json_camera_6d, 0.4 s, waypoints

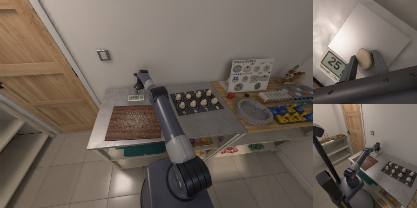R -175 -127 994, -33 46 82, 52 -64 57, 36. Base. Head -10 48. Camera 707, 0 -67 -75
{"arm": {"position": [-0.175, -0.127, 0.994], "rotation": [-0.791, -0.611, 0.028, 0.515, -0.641, 0.569], "gripper": 0.036}, "base": [0.000, 0.000, 0.000], "head": [-0.176, 0.839]}

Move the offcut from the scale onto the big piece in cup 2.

{"arm": {"position": [-0.175, -0.126, 0.995], "rotation": [-0.791, -0.610, 0.029, 0.515, -0.641, 0.569], "gripper": 0.045}, "base": [0.000, 0.000, 0.000], "head": [-0.176, 0.839]}
